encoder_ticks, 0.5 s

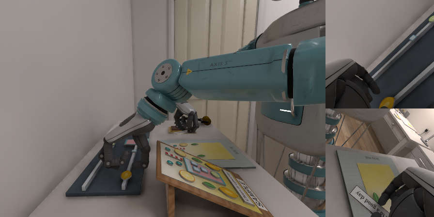R joints 68 18 -67 78 94 -84 -73, 452 -24 39, 0 0 -100, -59 81 0, 7, tips 17 31 107, 18 61 108, 6 45 63. L joints 72 39 -74 86 40 -61 52, 625 216 32, 0 0 -100, -100 1 0, 15, tips 17 -26 107, 17 -67 108, 6 -43 74. Torso joints 266. Base. Camera 554 576 234, -3 -98 -17, -100 3 -1
2827,2250,1290,2939,3116,1090,1215,7,17,31,107,18,61,108,6,45,63,2863,2490,1207,3027,2507,1350,2644,15,17,-26,107,17,-67,108,6,-43,74,266,0,0,2048

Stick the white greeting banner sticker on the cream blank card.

2842,2143,1242,2910,3130,992,1082,0,18,36,104,19,55,105,6,45,63,2863,2490,1207,3027,2506,1350,2644,15,18,-26,107,17,-68,108,6,-44,75,266,0,0,2048
